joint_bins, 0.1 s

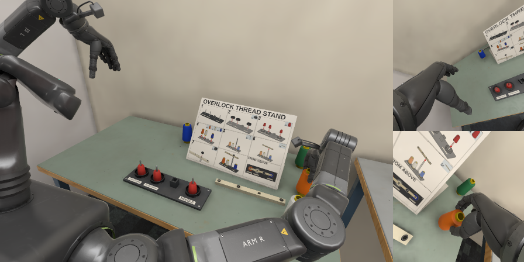R joints 101 58 -69 45 86 -65 -17, 662 -576 834, 0 0 -100, 100 0 0, 48, tips 15 15 125, 23 79 126, 6 78 126, -10 41 66, -22 39 60. L joints 149 29 -80 78 -86 104 -129, 517 133 1180, 0 0 -100, -100 0 0, 96, tips 15 12 123, 21 -106 124, 4 -106 125, -13 -107 122, -28 -104 102. Torso joints 124. Base. Camera -48 -371 1333, 84 28 -47, 32 -95 1

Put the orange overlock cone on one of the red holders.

128 128 128 127 128 128 127 105 128 128 128 128 127 128 128 127 128 128 128 128 128 128 128 128 128 128 128 128 128 128 255 128 128 128 128 128 128 128 128 128 128 128 128 128 128 128 128 128 128 128
